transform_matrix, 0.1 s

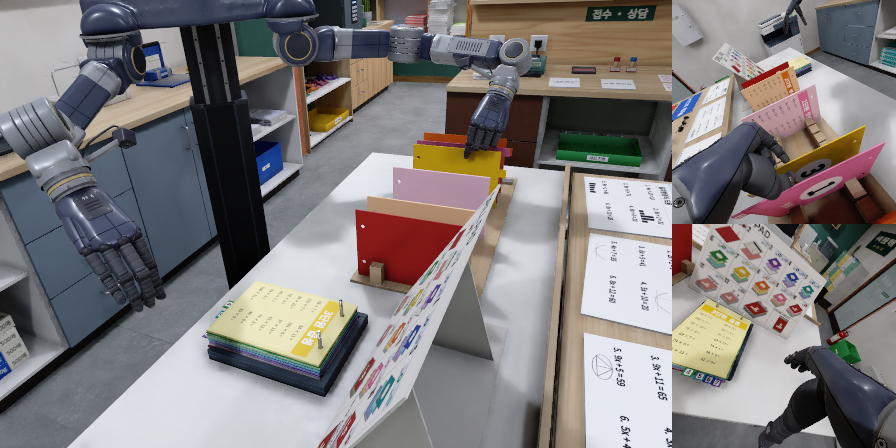R 710 -159 188, 0 0 -100, 81 58 0, 96, tips 15 -12 123, 21 106 124, 4 106 125, -13 107 122, -28 104 102. L 361 557 150, -17 -21 -96, -77 64 0, 4, tips 15 -33 124, 16 -60 125, 7 -44 75, -10 -40 66, -22 -40 59. Base. Camera 1318 5 562, -85 19 -48, 25 97 -6
right matrix: -0.583 0.813 -0.003 0.710 0.813 0.583 0.001 -0.159 0.002 -0.002 -1.000 0.188; gripper: 0.096; thumb: 0.015 -0.012 0.123; index: 0.021 0.106 0.124; middle: 0.004 0.106 0.125; ring: -0.013 0.107 0.122; little: -0.028 0.104 0.102
left matrix: -0.612 -0.772 -0.170 0.361 -0.743 0.636 -0.211 0.557 0.271 -0.003 -0.963 0.150; gripper: 0.004; thumb: 0.015 -0.033 0.124; index: 0.016 -0.060 0.125; middle: 0.007 -0.044 0.075; ring: -0.010 -0.040 0.066; little: -0.022 -0.040 0.059
base: 0.000 0.000 0.000

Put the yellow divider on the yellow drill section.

right matrix: -0.583 0.813 -0.003 0.710 0.813 0.583 0.001 -0.159 0.003 -0.002 -1.000 0.188
left matrix: -0.613 -0.772 -0.170 0.361 -0.743 0.636 -0.211 0.557 0.271 -0.003 -0.963 0.150; gripper: 0.000; thumb: 0.015 -0.037 0.124; index: 0.016 -0.056 0.125; little: -0.021 -0.040 0.059
